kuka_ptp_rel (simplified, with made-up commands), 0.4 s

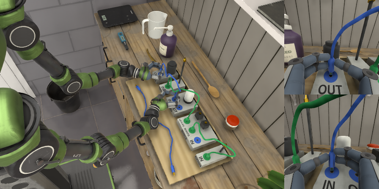R joints -26 20 45 133 -34 -55, 704 92 100, 98 18 7, 17 -98 8, 10, tips 0 -14 129, 12 13 131, -12 13 131. L joints 19 10 65 95 -59 -16, 703 290 100, 100 1 -4, 0 -100 -5, 9, tips 0 13 129, 12 -12 130, -12 -13 131. Torso joints 743. Base. Camera 259 -512 1099, 21 54 -81, 94 -35 2

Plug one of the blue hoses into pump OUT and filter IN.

R: PTP_REL {A1 -0.05, A2 1.16, A3 -3.21, A4 2.15, A5 -1.42, A6 -2.59}
R: GRIP(0.0)
L: PTP_REL {A1 0.02, A2 0.52, A3 -1.98, A4 0.86, A5 -0.16, A6 -1.68}
L: GRIP(0.0)
